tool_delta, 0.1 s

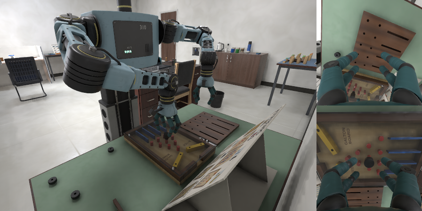R 30 382 589, 0 100 1, -67 -1 74, 51, tips 19 -34 131, 19 34 131, -19 33 131, -19 -32 131. L 241 327 787, 1 100 1, 88 0 -47, 50, tips 18 33 131, 19 -33 131, -19 -33 131, -19 33 131. Base. Camera 1256, -1 41 91, 100 2 0

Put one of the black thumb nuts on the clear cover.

R570503487500500500499t500500500i500500500m500501500r500499500 L417472499500499466501t500500500i500500500m500500500r500500500 B500500500
